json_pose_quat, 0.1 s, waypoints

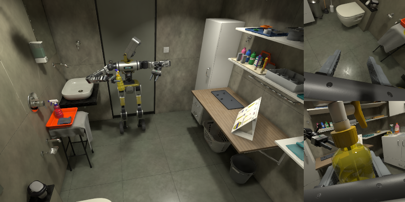R 409 -108 1178, 50 86 9, 86 -50 0, 60. L 433 256 1158, 57 -54 -62, -69 -73 0, 60. Base. Camera 2157 -97 2003, -82 16 -54, 19 98 0
{"right": {"position": [0.409, -0.108, 1.178], "rotation": [0.369, -0.586, -0.336, -0.638], "gripper": 0.060}, "left": {"position": [0.433, 0.256, 1.158], "rotation": [0.161, 0.835, -0.333, 0.408], "gripper": 0.060}, "base": [0.000, 0.000, 0.000]}

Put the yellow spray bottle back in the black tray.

{"right": {"rotation": [0.369, -0.588, -0.335, -0.637], "gripper": 0.050}, "left": {"position": [0.433, 0.256, 1.157], "rotation": [0.160, 0.836, -0.330, 0.409]}, "base": [0.011, 0.000, 0.016]}
